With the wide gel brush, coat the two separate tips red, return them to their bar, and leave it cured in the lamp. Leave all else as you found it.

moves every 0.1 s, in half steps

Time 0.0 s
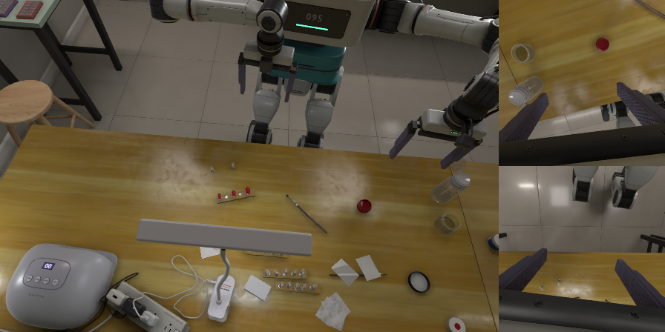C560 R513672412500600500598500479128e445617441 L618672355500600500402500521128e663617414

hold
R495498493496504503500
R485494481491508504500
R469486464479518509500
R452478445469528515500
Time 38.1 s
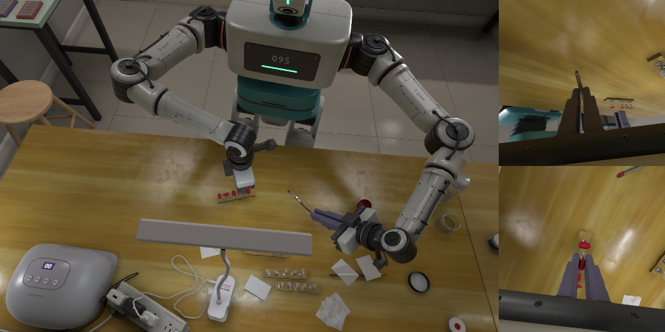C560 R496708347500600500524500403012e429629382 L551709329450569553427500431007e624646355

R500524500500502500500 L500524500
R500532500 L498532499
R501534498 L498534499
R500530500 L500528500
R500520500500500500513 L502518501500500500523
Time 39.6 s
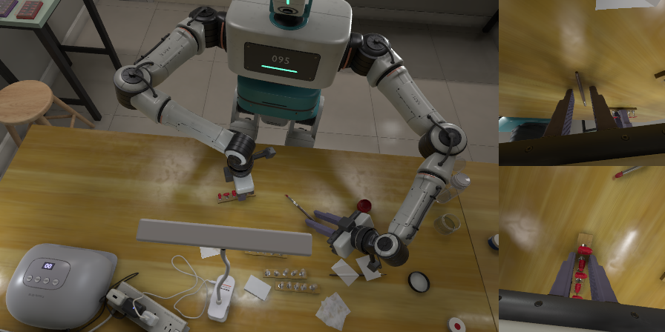C560 R496717347500600500523500403025e430634381 L551717329450568553427500431030e622650355

hold
R500498500 L500498500
R500488500 L500488500
R500474500500500500506 L500472500e504478500
R498458499501500498500 L500450500e510470503
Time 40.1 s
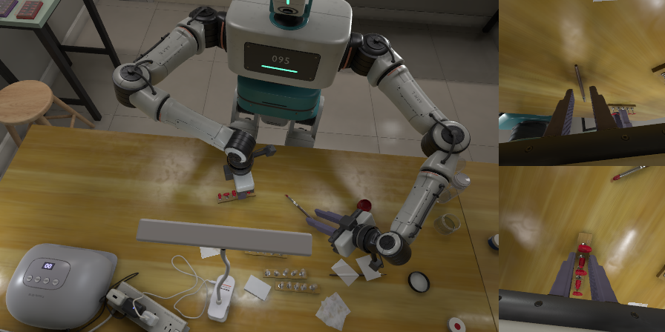C560 R496713347501600500523500403025e430632381 L551713329450569553427500431030e622648355

R494448499502500492532 L500436500
R484462496508500472500 L502446501
R474482493513500455500 L500462500
R466490491515500447500 L498482499
R466486491515500447500
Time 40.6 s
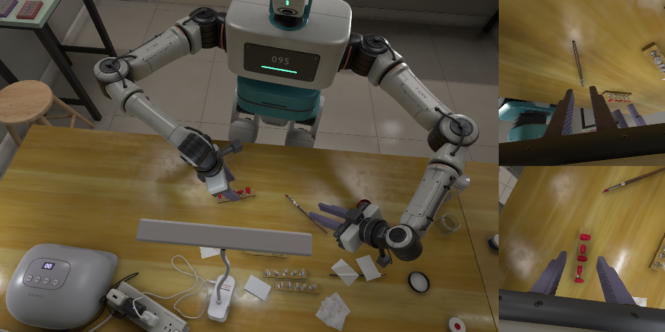C560 R489705346535593509523500403057e415637392 L551702329450569553427500431030e624643356

R469484490514500448500
R467486489512502447500
R464494490513502446500e474546536 L500500500
R463504492514500448500
R466518491513498450500
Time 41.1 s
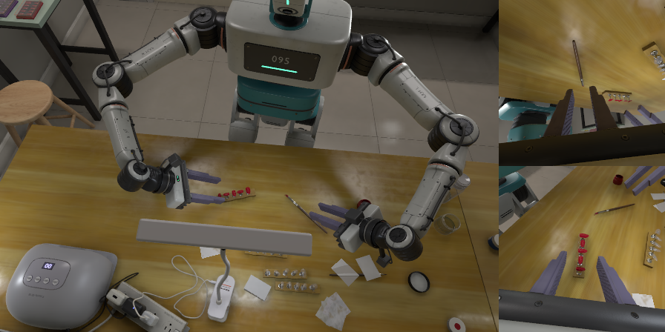C560 R480703344575563518523500403057e406651402 L551702329450569553427500431030e624643356

R468528492512500452500
R474526493508500463500
R484520496505500478500
R494512499
hold
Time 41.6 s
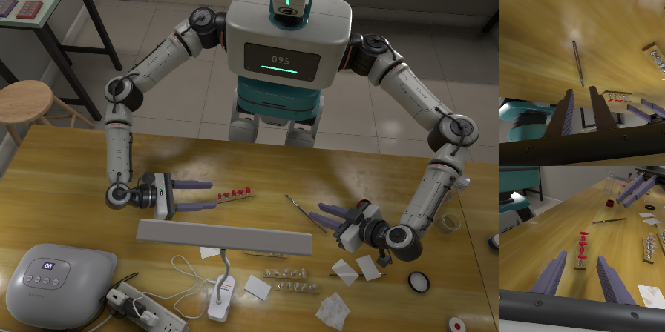C560 R475708342588542521523500403057e410663401 L551702329450569553427500431030e624643355

hold
R506510501500500500495
R514520503500500500490
R520528506
R521530507500498500500
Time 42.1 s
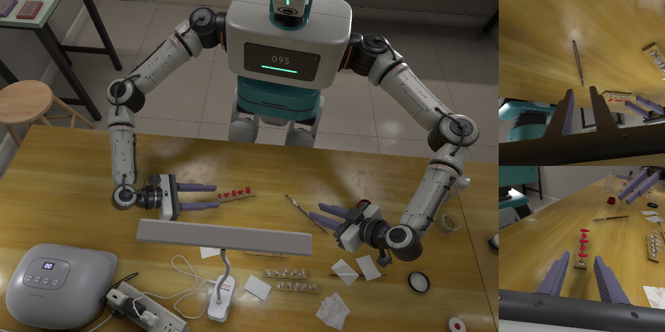C560 R478713343588542521523500403047e411664401 L551702329450568553427500431030e624643355

R518526505
R509518500
R502510501
hold
R500500500
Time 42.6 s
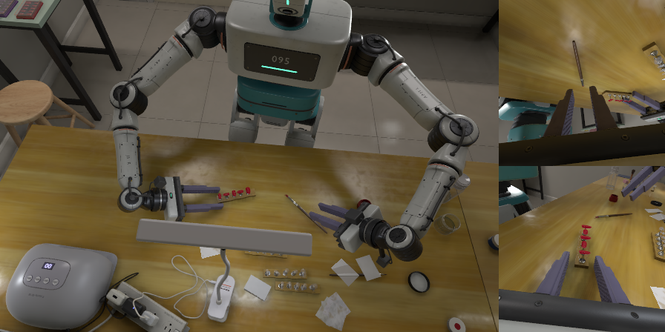C560 R480717344588542522524500403047e412667401 L551702329450568553427500431030e624643355

R500498500500500500460
R500498500500500500460
R500500500500500500460
hold
R500500500500500500473
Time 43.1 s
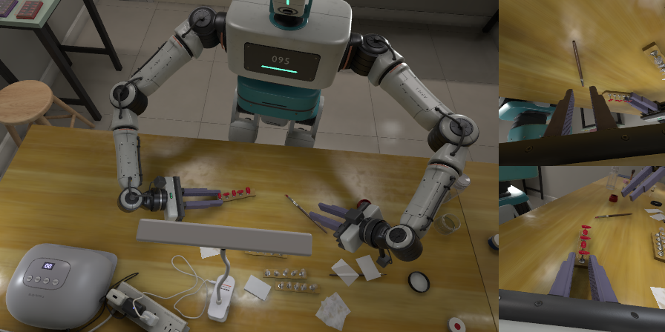C560 R480716344588542522524500403025e412667401 L551702329450568553427500431030e624643355

hold
hold
hold
hold
hold
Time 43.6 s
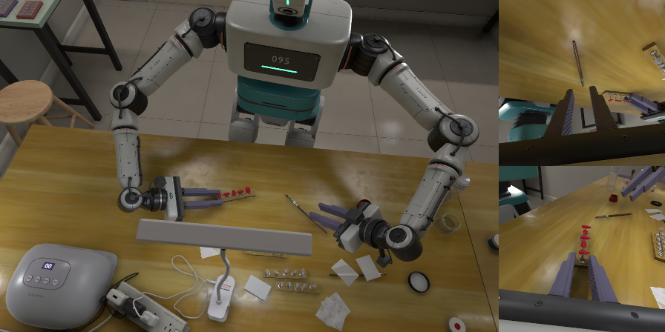C560 R480716344588542522524500403025e412667401 L551702329450568553427500431030e624643355

hold
hold
Re503516506
Re509528509
Re511532510
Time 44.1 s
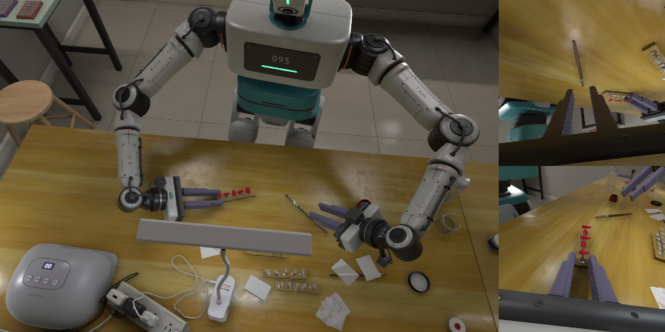C560 R480716344588542522524500403025e413670402 L551702329450568553427500431030e624643355

Re511532508
Re511530508
Re514530507
Re517530507
R500494500
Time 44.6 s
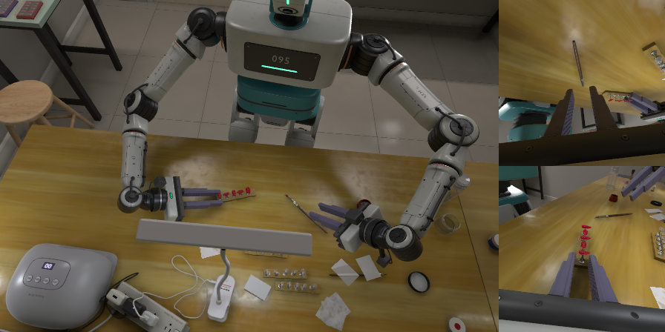C560 R480716344588542522524500403025e417678404 L551702329450568553427500431030e624643355

R500482500
R500464500
R498452499500502500500
R484456496500512500500e476494524
R464470490500526500500
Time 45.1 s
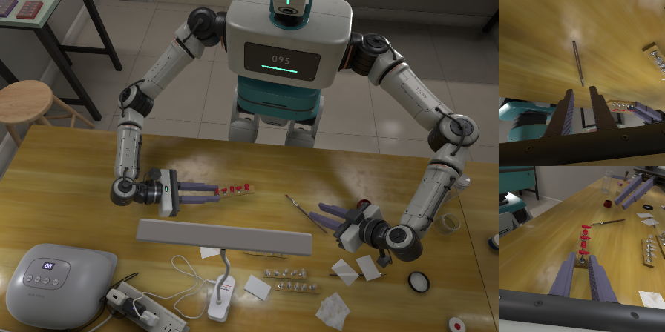C560 R477707343589543516517500401025e413676406 L551702329450568553427500431030e624643355

R449484489501538498500
R445494489501544498500e455506580
R443500488500544500500
R439502486500542500500
R439500486499542497500
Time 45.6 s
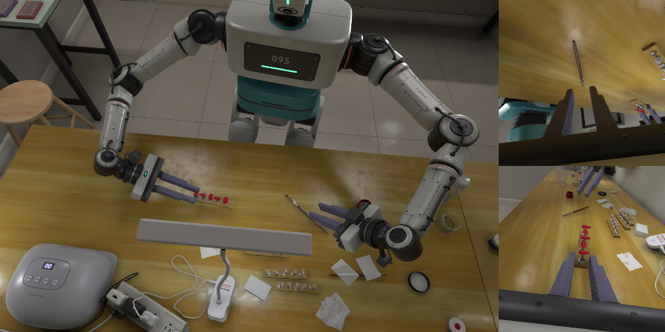C560 R461706340588543479476500403025e402676427 L551702329450568553427500431030e624643355

R439500488498544499500
R437502487500544500500
R437502487500544500500
R436502489500544500500
R435500491500544500500
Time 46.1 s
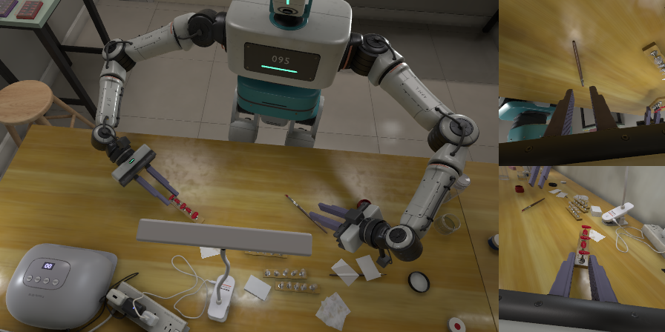C560 R443706337571542444438500421025e395668448 L551702329450568553427500431030e624643355

R433500490500544500500
R433502490500544500500
R433502490500544500500
R430500491500544500500
R429500492500542500500
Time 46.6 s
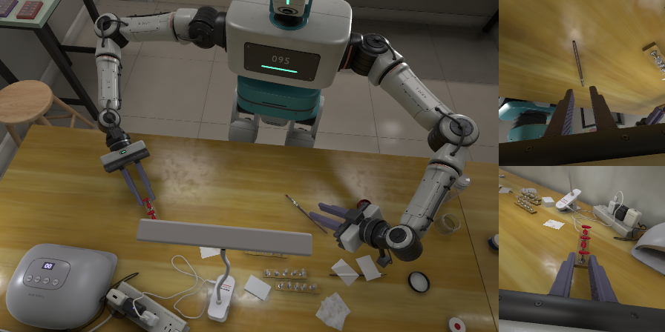C560 R425706335542542420411500454025e392653459 L551702329450568553427500431030e624643355

R431500493500544500500
R431500493500544500500
R429502494500544500500
R428502496499544502500
R429500497499544502500
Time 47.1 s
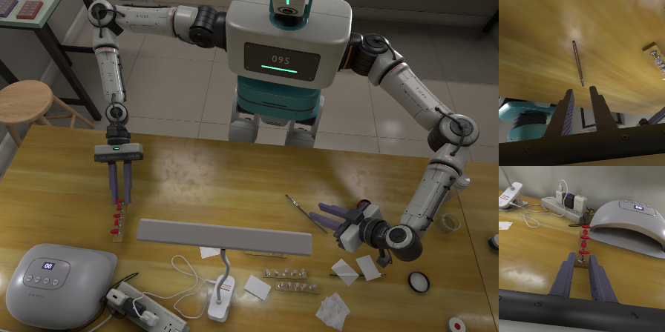C560 R405706334505542410400500494025e391643460 L551702329450568553427500431030e624643355

R428500499500544500500e502520505
R428502500500544500500
R438504501500538500500
R457500500500528500500
R475500500500518500500
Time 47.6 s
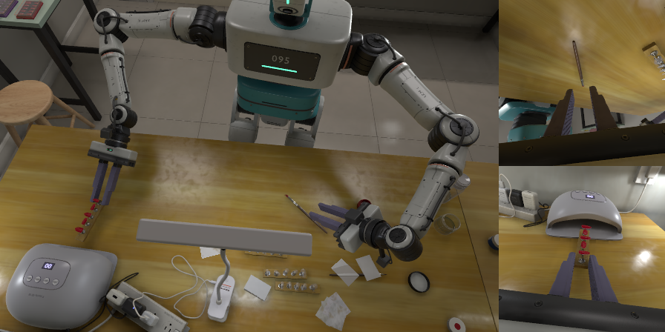C560 R389707334475543413404500528025e392651461 L551702329450568553427500431030e624642355

hold
hold
hold
R492506494499494502500
R484514487497488501500
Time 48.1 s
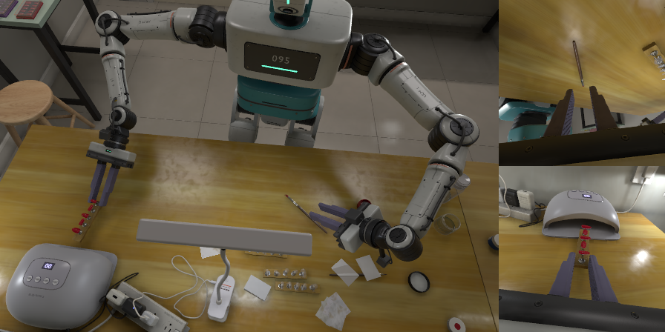C560 R388708333476542413404500527025e392653461 L551702329450568553427500431030e624642355

R474524477496482500500
R467530469497478501500
R474522459497482501500
R483510450497490501500
R489504444
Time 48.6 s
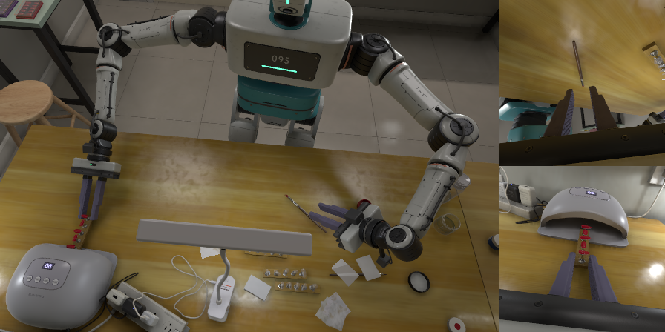C560 R381714322489540409401500512025e393659455 L551702329450569553427500431030e624642355

R491500439
R492500437
R492498437
R492498437500500500500
R494498438
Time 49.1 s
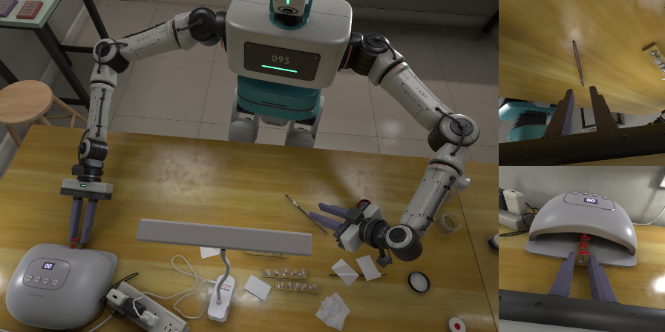C560 R379714305489540409401500512025e393660438 L551702329450569553427500431030e624642355

R495498441
R494500447
R493500458
R495500466
R497500476
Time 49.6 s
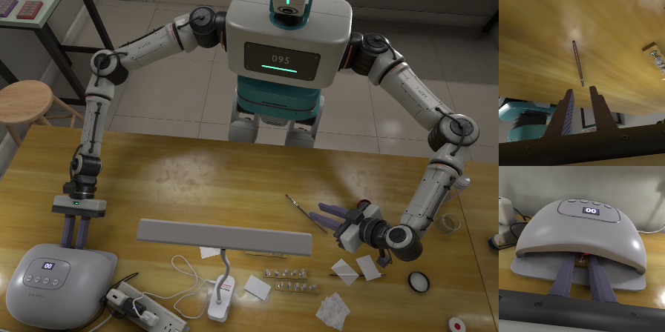C560 R377714293489540409401500512025e396658423 L551702329450569553427500431030e624642355

R499502484500500500513
R499502493
hold
hold
hold
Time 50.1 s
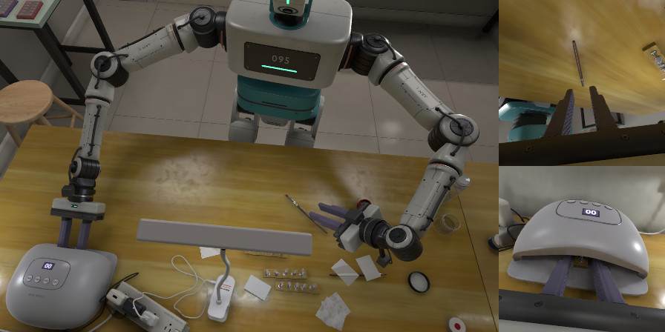C560 R377714291489540409401500512038e397657420 L551702329450568553427500431030e624642355

R502502510
R504500522
R503498542
R505496559500500500497
R507486573500500500497e481506583
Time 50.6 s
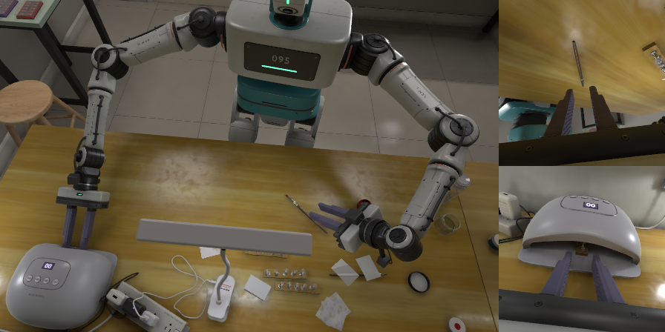C560 R378713302489540409401500512038e395659431 L551702329450568553427500431030e624642355

R509470577e482494586
R508442549500500500482
R504412514500498500472
R499400493
R499402486500500500495
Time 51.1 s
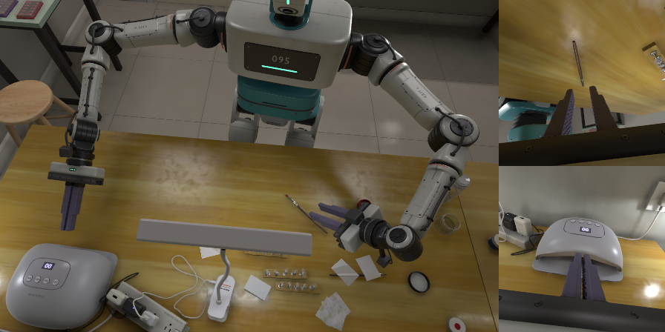C560 R379693309489540409401500512000e391649444 L551702329450568553427500431030e624643355

R499430459505510498500
R498466427511518497500
R497492403512526495500
R495502398512530495500
R496504405511530497500
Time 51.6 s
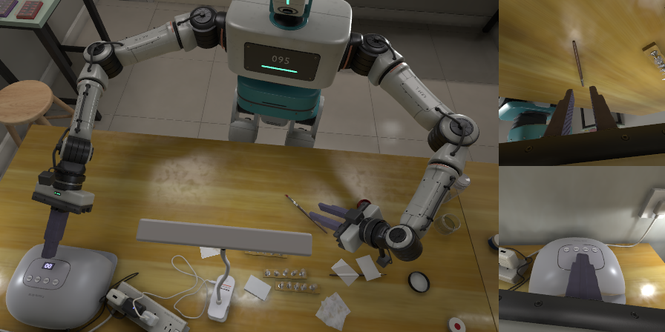C560 R378686287473550418405501532000e395650422 L551702329450569553427500431030e624643355

R496502414509528500500
R496504435506522501500
R499504459503516499500
R497502480
hold
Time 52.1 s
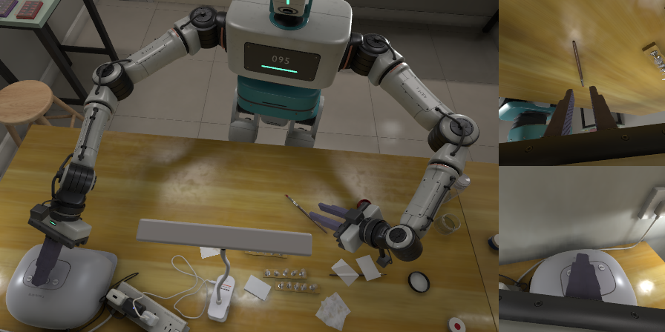C560 R377687275462553425411500545000e407650401 L551702329450569553427500431030e624643355

hold
hold
R499510502
R500516504
R500518504500502500500
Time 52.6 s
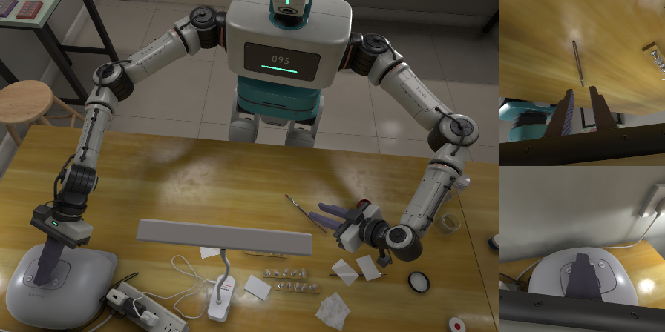C560 R377689276462553424411500545000e407651402 L551702329450568553427500431030e624643355

R499514502
R500512500
R500510500
hold
R500506500
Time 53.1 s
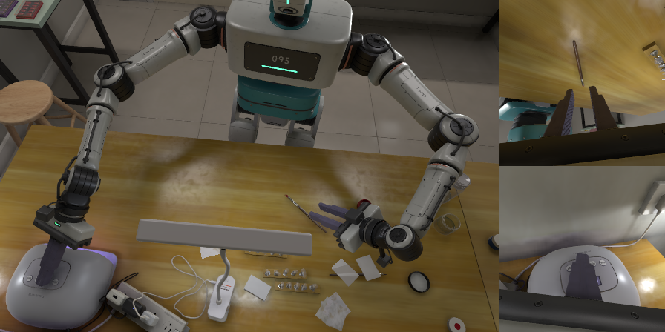C560 R378690276461553424411500546000e407652402 L551702329450568553427500431030e624643355

R500494500
R500482504502498501513
R500472518499492502500
R500468538495486502540
R500478565490476502540
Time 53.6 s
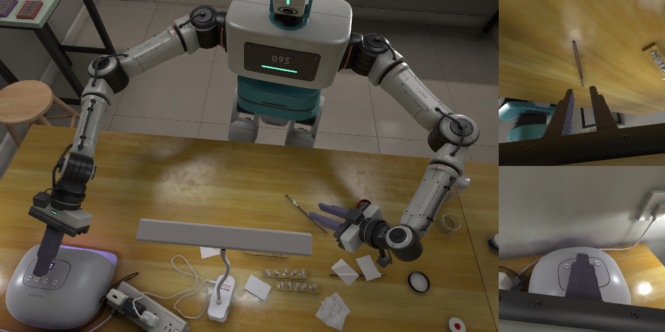C560 R378685282467550420408500539002e402650408 L551702329450568553427500431030e624643355

R501492589490468502540
R503502601490466502540
R508512601490470502536
R510530598493478501500
R510546593496486500500
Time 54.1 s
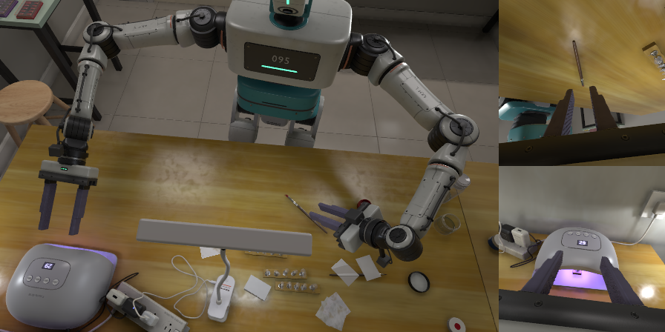C560 R379689309487543411401500515070e391648441 L551702329450568553427500431030e624643355

R508556588
R509560582
R509550568
R509540552
R506534544
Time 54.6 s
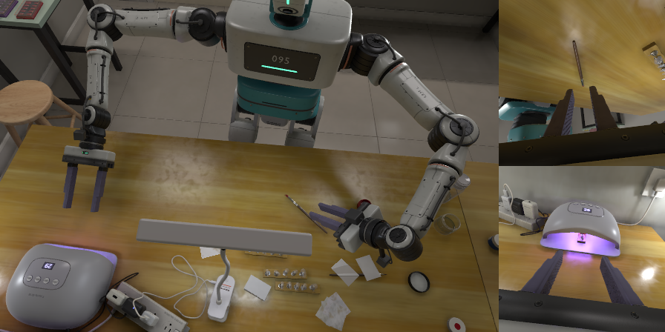C560 R382702327488542410401500513070e391645457 L551702329450568553427500431030e624643355

R505530537
R504522531
R503514520
hold
hold
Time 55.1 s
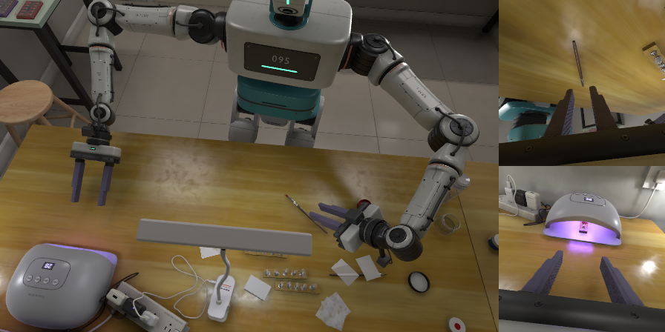C560 R383706333488542410401500513070e391642460 L551702329450568553427500431030e624643355

R500502500
hold
hold
hold
hold
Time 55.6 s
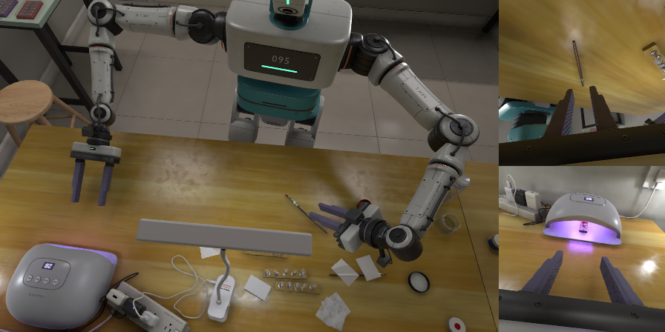C560 R383706333488543410401500513070e391642460 L551702329450568553427500431030e624643355

hold
hold
hold
hold
hold
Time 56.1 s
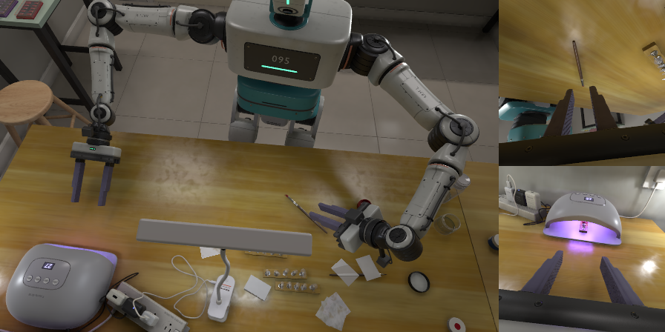C560 R383706333488543410401500513070e391642460 L551702329450568553427500431030e624643355

hold
hold
hold
hold
hold
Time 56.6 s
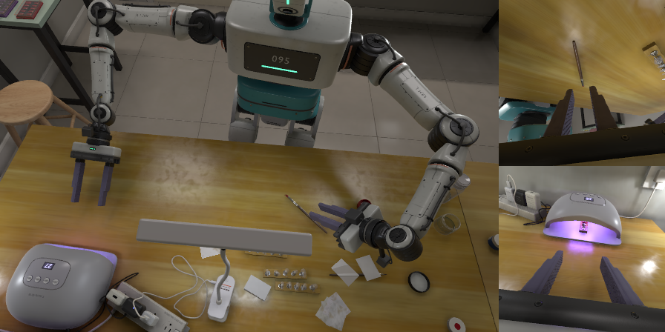C560 R383706333488543410401500513070e391642460 L551702329450568553427500431030e624643355

hold
hold
hold
hold
hold
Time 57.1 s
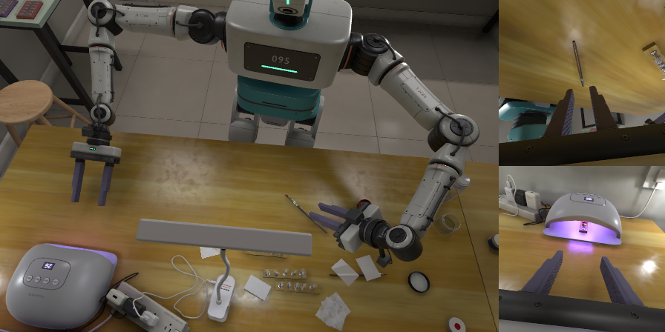C560 R383706333488543410401500513070e391642460 L551702329450568553427500431030e624643355

hold
hold
hold
hold
hold
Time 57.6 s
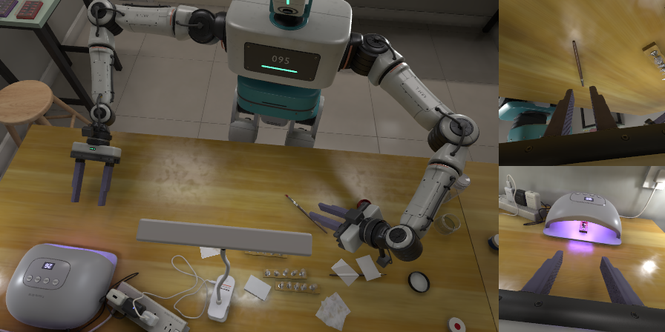C560 R383706333488543410401500513070e391642460 L551702329450568553427500431030e624643355

hold
hold
hold
hold
hold
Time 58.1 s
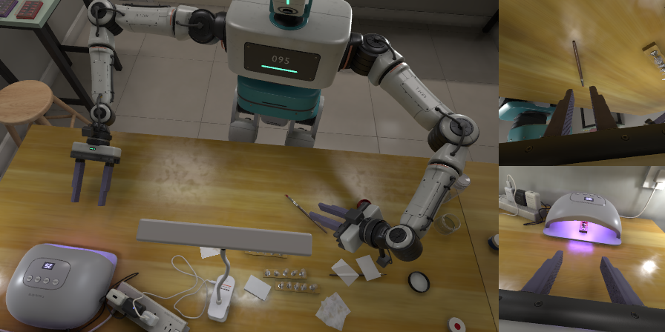C560 R383706333488543410401500513070e391642460 L551702329450568553427500431030e624643355

hold
hold
hold
hold
hold
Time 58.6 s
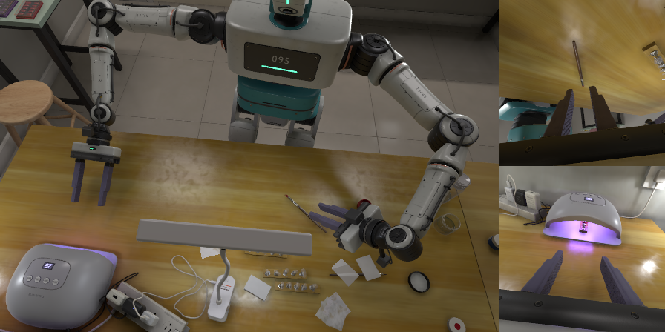C560 R383706333488543410401500513070e391642460 L551702329450568553427500431030e624643355

hold
hold
hold
hold
hold
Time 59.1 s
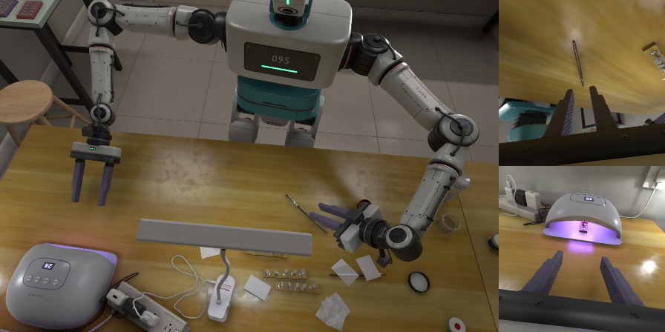C560 R383706333488543410401500513070e391642460 L551702329450568553427500431030e624643355

hold
hold
hold
hold
hold
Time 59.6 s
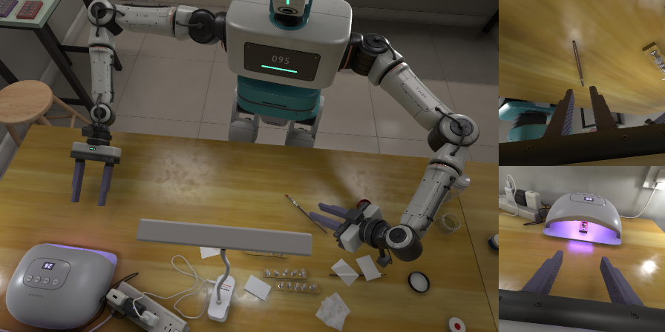C560 R383706333488543410401500513070e391642460 L551702329450568553427500431030e624643355

hold
hold
hold
hold
hold
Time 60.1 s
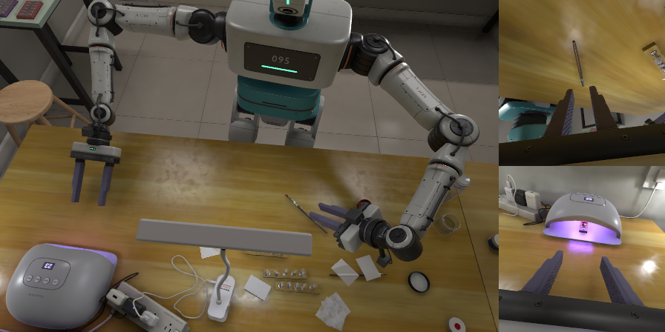C560 R383706333488543410401500513070e391642460 L551702329450568553427500431030e624643355

hold
hold
hold
hold
hold
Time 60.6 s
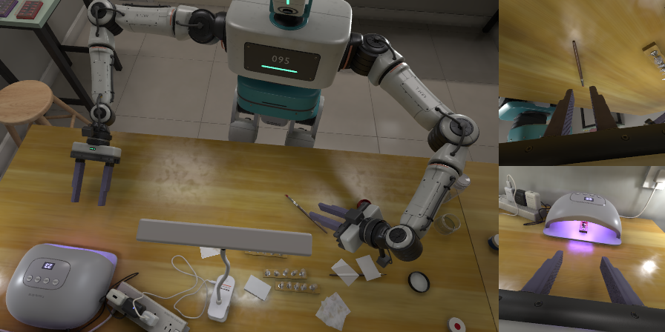C560 R383706333488543410401500513070e391642460 L551702329450568553427500431030e624643355

hold
hold
hold
hold
hold
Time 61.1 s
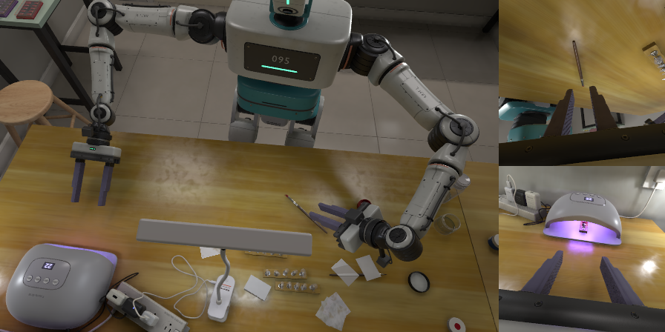C560 R383706333488543410401500513070e391642460 L551702329450568553427500431030e624643355

hold
hold
hold
hold
hold
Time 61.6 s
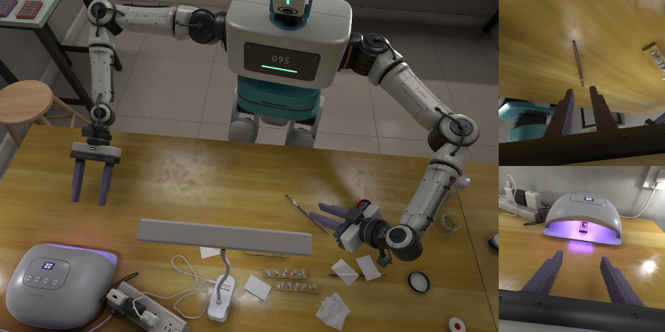C560 R383706333488543410401500513070e391642460 L551702329450568553427500431030e624643355

hold
hold
hold
hold
hold
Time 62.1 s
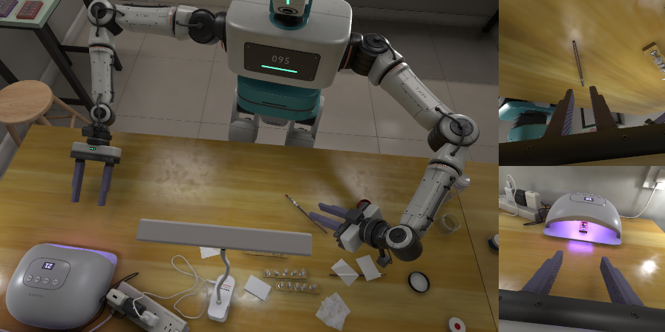C560 R383706333488543410401500513070e391642460 L551702329450568553427500431030e624643355

hold
hold
hold
hold
hold
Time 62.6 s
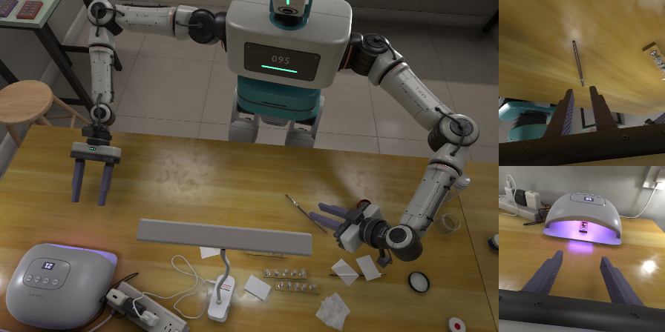C560 R383706333488543410401500513070e391642460 L551702329450568553427500431030e624643355

hold
hold
hold
hold
hold
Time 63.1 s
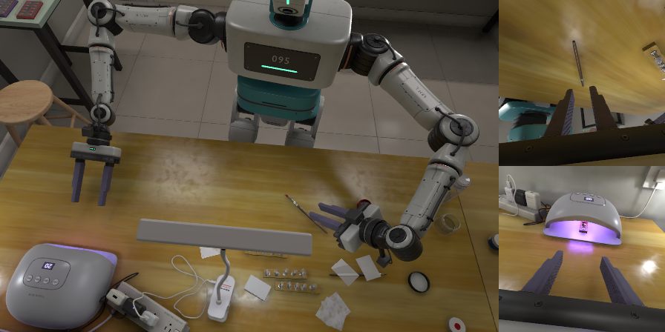C560 R383706333488543410401500513070e391642460 L551702329450568553427500431030e624643355

hold
hold
hold
hold
hold
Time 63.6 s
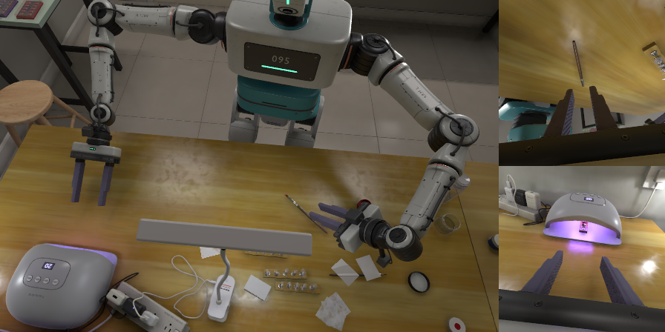C560 R383706333488543410401500513070e391642460 L551702329450568553427500431030e624643355

hold
hold
hold
hold
hold
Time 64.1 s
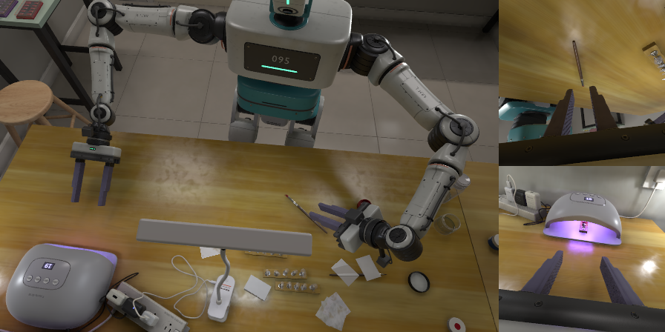C560 R383706333488543410401500513070e391642460 L551702329450568553427500431030e624643355

hold
hold
hold
hold
hold
